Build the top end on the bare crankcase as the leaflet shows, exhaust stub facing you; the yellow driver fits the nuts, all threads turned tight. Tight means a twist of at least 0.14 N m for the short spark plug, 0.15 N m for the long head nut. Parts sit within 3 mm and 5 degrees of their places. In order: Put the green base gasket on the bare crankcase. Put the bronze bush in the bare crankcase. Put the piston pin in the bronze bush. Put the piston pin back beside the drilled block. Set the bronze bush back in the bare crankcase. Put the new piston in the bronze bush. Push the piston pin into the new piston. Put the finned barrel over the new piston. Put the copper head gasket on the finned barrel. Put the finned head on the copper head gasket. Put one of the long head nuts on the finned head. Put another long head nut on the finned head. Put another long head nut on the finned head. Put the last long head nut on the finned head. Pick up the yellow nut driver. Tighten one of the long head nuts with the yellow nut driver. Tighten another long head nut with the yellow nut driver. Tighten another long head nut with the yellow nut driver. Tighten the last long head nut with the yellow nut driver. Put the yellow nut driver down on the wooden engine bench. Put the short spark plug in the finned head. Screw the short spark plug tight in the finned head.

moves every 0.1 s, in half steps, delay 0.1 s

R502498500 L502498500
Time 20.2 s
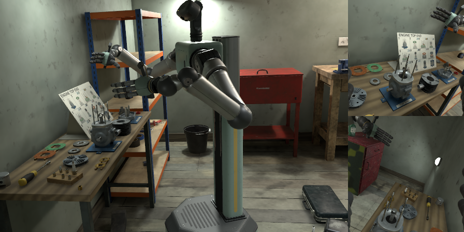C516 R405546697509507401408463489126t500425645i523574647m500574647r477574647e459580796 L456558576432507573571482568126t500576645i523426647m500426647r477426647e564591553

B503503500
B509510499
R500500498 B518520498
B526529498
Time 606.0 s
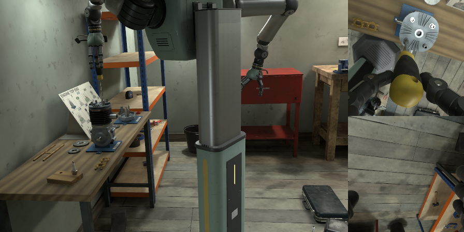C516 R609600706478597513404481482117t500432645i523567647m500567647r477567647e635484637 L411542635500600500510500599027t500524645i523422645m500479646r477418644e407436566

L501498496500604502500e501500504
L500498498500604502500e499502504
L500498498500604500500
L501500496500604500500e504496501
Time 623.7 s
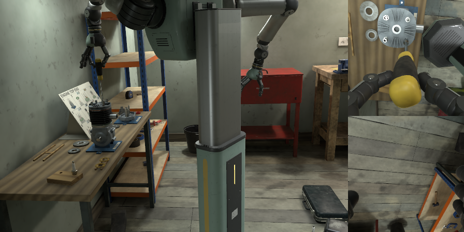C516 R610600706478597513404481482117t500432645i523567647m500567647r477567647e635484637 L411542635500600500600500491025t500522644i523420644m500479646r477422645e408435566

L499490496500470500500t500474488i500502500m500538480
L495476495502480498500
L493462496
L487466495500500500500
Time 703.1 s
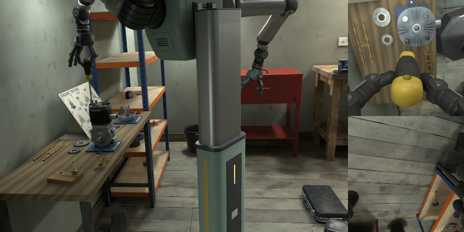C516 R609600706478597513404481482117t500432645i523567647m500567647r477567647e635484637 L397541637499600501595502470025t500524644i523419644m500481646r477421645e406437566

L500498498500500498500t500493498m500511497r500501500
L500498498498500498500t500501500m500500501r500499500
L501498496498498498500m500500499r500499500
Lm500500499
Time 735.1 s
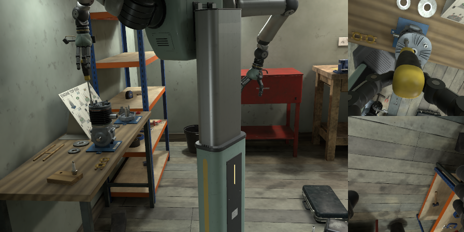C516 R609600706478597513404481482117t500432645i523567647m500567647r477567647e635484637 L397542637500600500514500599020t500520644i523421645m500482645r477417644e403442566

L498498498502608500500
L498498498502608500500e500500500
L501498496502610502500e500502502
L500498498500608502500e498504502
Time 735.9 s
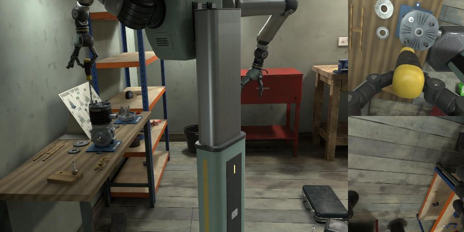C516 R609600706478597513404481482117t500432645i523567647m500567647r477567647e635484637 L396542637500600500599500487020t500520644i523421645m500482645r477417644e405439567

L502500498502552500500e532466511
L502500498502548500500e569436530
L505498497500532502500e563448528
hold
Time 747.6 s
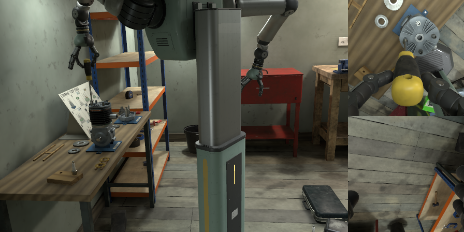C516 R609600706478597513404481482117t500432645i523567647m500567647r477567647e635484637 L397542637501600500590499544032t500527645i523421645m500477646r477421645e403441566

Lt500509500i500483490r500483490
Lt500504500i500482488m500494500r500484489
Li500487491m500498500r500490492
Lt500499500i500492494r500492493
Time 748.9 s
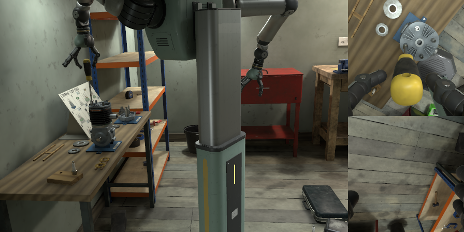C516 R609600706478597513404480482117t500432645i523567647m500567647r477567647e635484637 L397542637493599515592500539047t500533645i523398629m500469647r477398629e400441556

L503500486552500522500e462534395
L503502488552500522500e461554401
L502504492552500522500e465566408
L501504494552500522500e467588409
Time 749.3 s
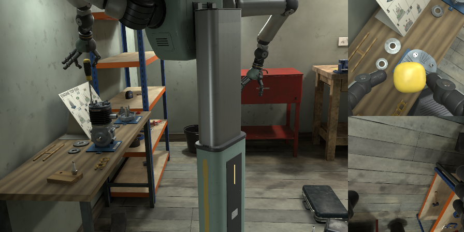C516 R610600706478597513404481482117t500432645i523567647m500567647r477567647e635484637 L398542636479583551592500539047t500533645i523398629m500469647r477398629e392451534

L503506495554500522500
L500504492547500521500
L498504489537500517500
L500502492525500510500
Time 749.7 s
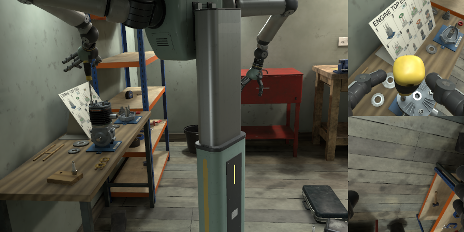C516 R609600706478597513404481482117t500432645i523567647m500567647r477567647e635484637 L398543635468558575592500539047t500533645i523398629m500469647r477398629e388470517

hold
hold
L500500500
hold
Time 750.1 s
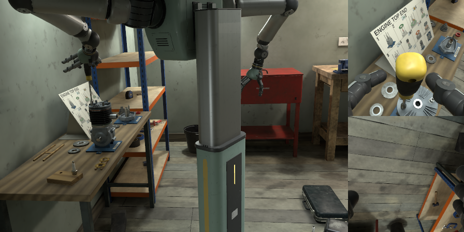C516 R609600706478597513404481482117t500432645i523567647m500567647r477567647e635484637 L398543635467554578592500539047t500533645i523398629m500469647r477398629e388473514

L502500498t500497500m500504500
L504500499t500495500m500505500
L504498499m500505500
Lt500495500m500505500
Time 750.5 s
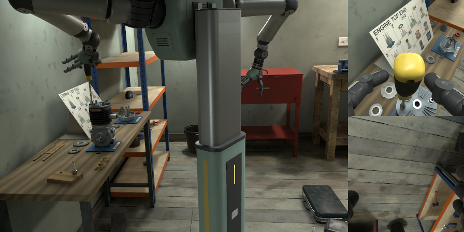C516 R609600706478597513404481482117t500432645i523567647m500567647r477567647e635484637 L398543636467554578592500539039t500530645i523398629m500473647r477398629e388473515

L502498498t500495500m500505500
Lt500495500m500505500
Lt500495500m500505500
Lt500495500m500505500
Lt500491497i500501501m500515495r500502502
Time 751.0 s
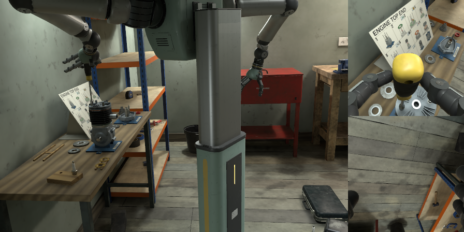C516 R609600706478597513404481482117t500432645i523567647m500567647r477567647e635484637 L398543636467554578592500539029t500525645i523398629m500477647r477398629e388473515

Lt500482493i500504503m500529487r500505504
Lt500474488i500507506m500539478r500506505
Li500506505r500506505
Lt500474488i500506505m500539478r500506505
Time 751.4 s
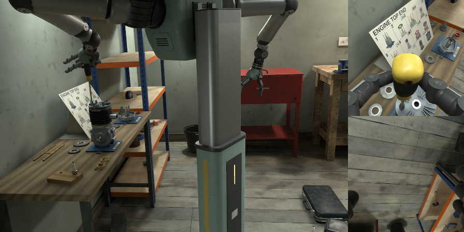C516 R609600706478597513404481482117t500432645i523567647m500567647r477567647e635484637 L398543636467554578592500539026t500523644i523403634m500479646r477403634e388473515

L501494496t500474489i500506505r500506505
L501488496i500506504r500506505
L499472494502498500500
L496448491503498497500i500504502
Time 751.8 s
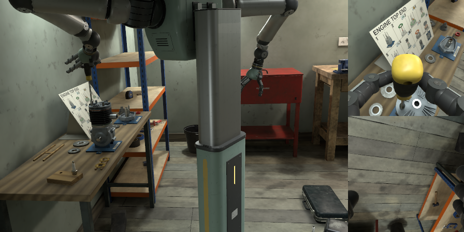C516 R609600706478597513404481482117t500432645i523567647m500567647r477567647e635484637 L398541636467554577592499540025t500522644i523410639m500479646r477410640e388472514

L485454468503492484500i500505503
L465488437505482468500i500506503
L451516417506476456500
L446526412507474452500i500504502r500499499
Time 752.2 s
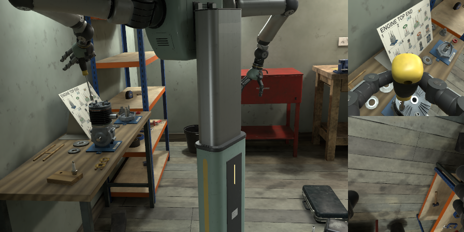C516 R610600706478597513404480482117t500432645i523567647m500567647r477567647e635484637 L392537625470558576584479550025t500522644i523417643m500479646r477412641e394475498

L448534419506474454500t500475489i500504502
L454546428506472454500
L461558436506472454500
L464570441504470456500i500503501
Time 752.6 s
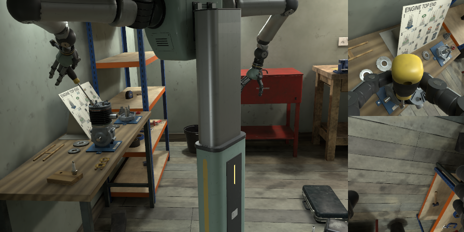C516 R609600706478597513404481482117t500432645i523567647m500567647r477567647e635484637 L381547609476564573560450563025t500522644i523420644m500479646r477416643e403484482

L467576446501470457500
L465576445501468457500
L464576443501466457500
L468576444501466459500
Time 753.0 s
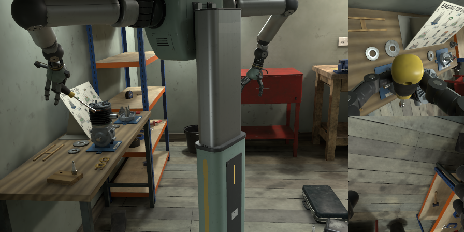C516 R609600706478597513404481482117t500432645i523567647m500567647r477567647e635484637 L374564597481570569524436573025t500522644i523423645m500479646r477416643e406488478

L467578446501466459500
L467576446501466459500
L467576446499466459500
L467576446499466459500
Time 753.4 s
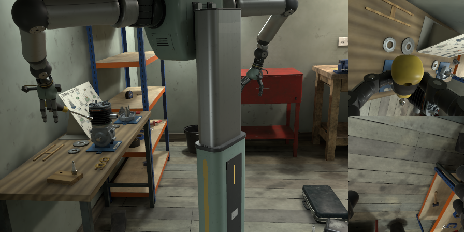C516 R609600706478597513404481482117t500432645i523567647m500567647r477567647e635484637 L367582585486575564484434574025t500522644i523423645m500479646r477416643e406489479

L465574445499464459500e488514518
L465576445497462460500e487518522
L467576446496462462500
L467576446496462462500
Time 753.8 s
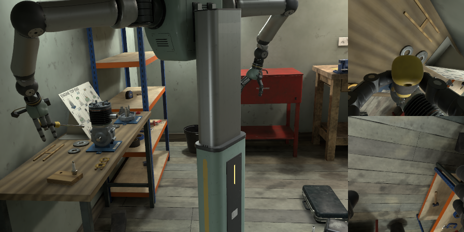C516 R609600706478597513404481482117t500432645i523567647m500567647r477567647e635484637 L359599573493580560446447565025t500522644i523423645m500479646r477416643e402492484

L467576446496462464500
L467576447493462466500
L467576446491460465500
L467576446492460463500
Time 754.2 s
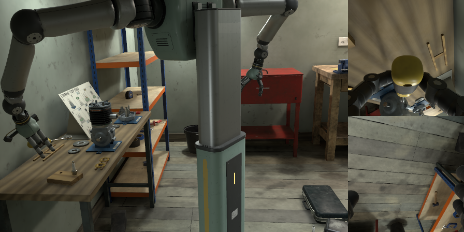C516 R609600706478597513404481482117t500432645i523567647m500567647r477567647e635484637 L352616562498584554417468547025t500522644i523423645m500479646r477416643e397498493

L465576445492460463500
L465574447493460466500
L472572453494464472500
L480570463495472478500
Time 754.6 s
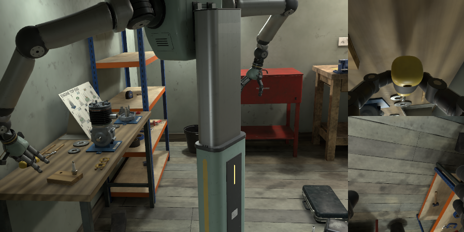C516 R609600706478597513404481482117t500432645i523567647m500567647r477567647e635484637 L345633550506586550402494521025t500522644i523423645m500479646r477416643e394512505

L487556477497484487500
L496540489
L501522496
L500506498500498502500
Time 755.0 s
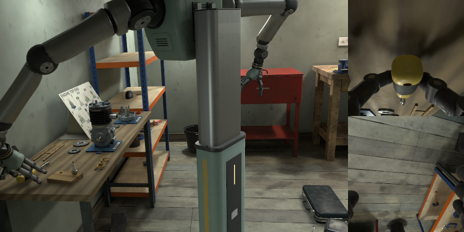C516 R609600706478597513404481482117t500432645i523567647m500567647r477567647e635484637 L343643548508587549401501515025t500522644i523423645m500479646r477416643e396523513

hold
hold
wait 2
L502498500
hold
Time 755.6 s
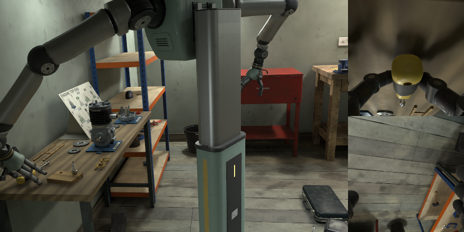C516 R609600706478597513404481482117t500432645i523567647m500567647r477567647e635484637 L343643547507587549401500514025t500522644i523423645m500479646r477416643e396523512

L502498500
L502498500
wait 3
L502500498
L502502498
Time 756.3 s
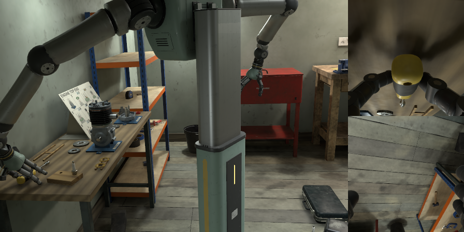C516 R609600706478597513404481482117t500432645i523567647m500567647r477567647e635484637 L343643548507587549401500514025t500522644i523423645m500479646r477416643e396523512

L502504498
L500506498
L500508498
L502510498
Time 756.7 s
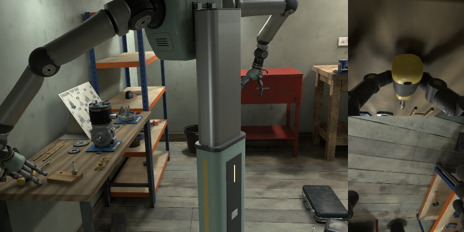C516 R609600706478597513404481482117t500432645i523567647m500567647r477567647e635484637 L343645548507587549401500514025t500522644i523422645m500479646r477416643e397525514

L502498498
hold
hold
hold
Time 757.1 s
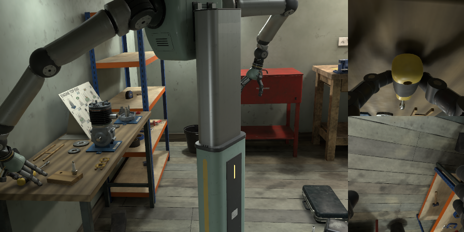C516 R609600706478597513404481482117t500432645i523567647m500567647r477567647e635484637 L343645548507587549401500514025t500522644i523422645m500479646r477416643e397525514

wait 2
Lt500476490m500538480
Lt500488496m500520493r500498499
Lt500501500m500501500r500499500
Lm500499500
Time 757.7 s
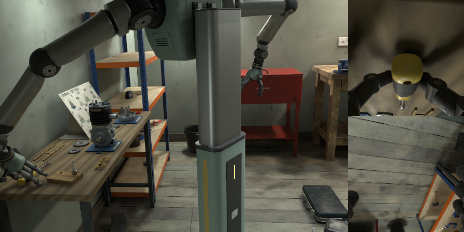C516 R609600706478597513404481482117t500432645i523567647m500567647r477567647e635484637 L343645548507587549401500514027t500523644i523422645m500478647r477415643e397525514

hold
Lt500501500r500501500
Li500497499m500499500r500498499
Lt500506500i500494497m500495499r500496497
Lt500510500i500484490m500491499r500488492
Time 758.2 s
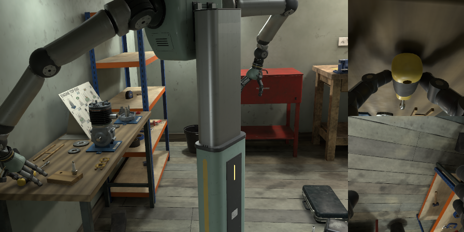C516 R609600706478597513404481482117t500432645i523567647m500567647r477567647e635484637 L343645548507587549401500514031t500525644i523420644m500476647r477414642e397525514

Lt500508501i500484490m500493500r500489492
Lt500504500i500484490r500491493
Li500490493
Li500494495r500494495
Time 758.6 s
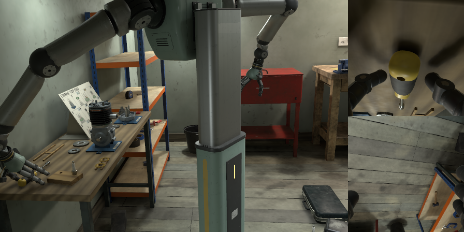C516 R609600706478597513404481482117t500432645i523567647m500567647r477567647e635484637 L343645548507587549401500514046t500533645i523402633m500469647r477405635e397525514

Li500497497r500493494
Li500498498
hold
Lr500497497
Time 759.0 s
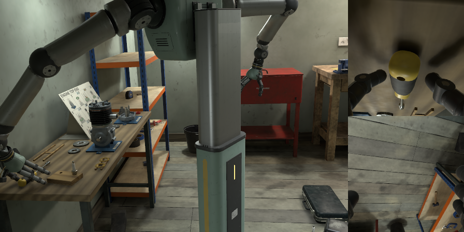C516 R609600706478597513404481482117t500432645i523567647m500567647r477567647e635484637 L343645548507587549401500514046t500533645i523398630m500469647r477400631e397525514

L502490500
L502478500
L510466500497506505500
L526458502490516516500
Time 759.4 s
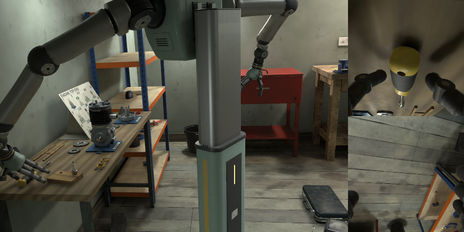C516 R609600706478597513404481482117t500432645i523567647m500567647r477567647e635484637 L343642548507587549401500514046t500533645i523398629m500469647r477400631e395519510

L546460504481526529500e496424434
L564474508478534536500
L572480510475538539500
L572486510473538539500
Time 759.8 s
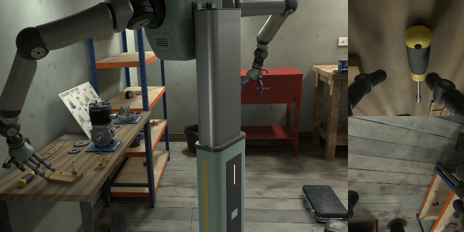C516 R609600706478597513404481482117t500432645i523567647m500567647r477567647e635484637 L354635549495593536408481536047t500533645i523398629m500469647r477400631e396505496

L569486511473538539500
L568488509473538539500
L570488509469538538500
L568488507465538535500
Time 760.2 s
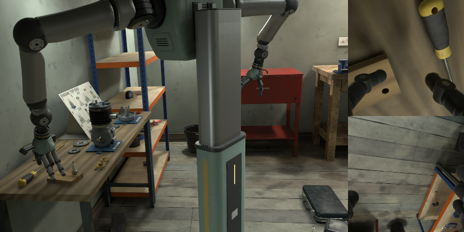C516 R609600706478597513404481482117t500432645i523567647m500567647r477567647e635484637 L369632551475595521431468565047t500533645i523398629m500469647r477400631e398502492

L570488509462538533500e494520519
L570492509460536530500
L567496511457534525500
L568498507454532523500
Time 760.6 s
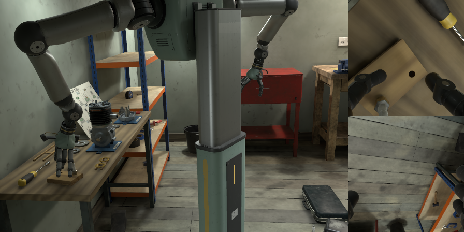C516 R609600706478597513404481482117t500432645i523567647m500567647r477567647e635484637 L384630552457590504460477589047t500533645i523398629m500469647r477400631e396508499

L557496509461528520500
L543498508470522516500
L526500504481512510500
hold
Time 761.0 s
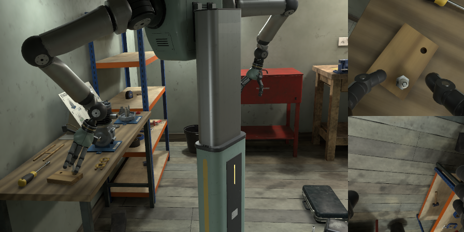C516 R609600706478597513404481482117t500432645i523567647m500567647r477567647e635484637 L395629555445583491481498598047t500533645i523398629m500469647r477400631e395520512

L499502494498498502500
hold
hold
hold
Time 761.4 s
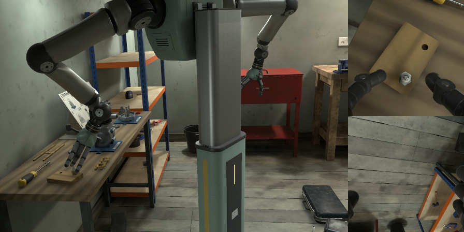C516 R609600706478597513404481482117t500432645i523567647m500567647r477567647e635484637 L395629554444582489481500598047t500533645i523398629m500469647r477400631e395521513

hold
hold
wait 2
L500526498t500499500m500502500r500498498
L501550496t500496500m500505500
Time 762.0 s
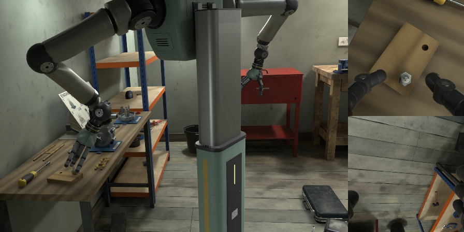C516 R610600706478597513404481482117t500432645i523567647m500567647r477567647e635484637 L395632554444582489481500598046t500533645i523398629m500469647r477400631e395522514

L500552498
L500544498t500496500m500505500
L500524498t500496500m500504500
L500506498t500498500m500501500
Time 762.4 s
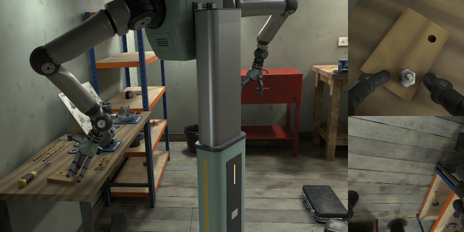C516 R609600706478597513404481482117t500432645i523567647m500567647r477567647e635484637 L395641554444582489481500598036t500529645i523398629m500474647r477400632e395524519

Lt500493499i500501501m500511497r500498498
Lt500499500i500499500m500501500r500497497
Lt500497500m500502500
Lt500496500m500502501
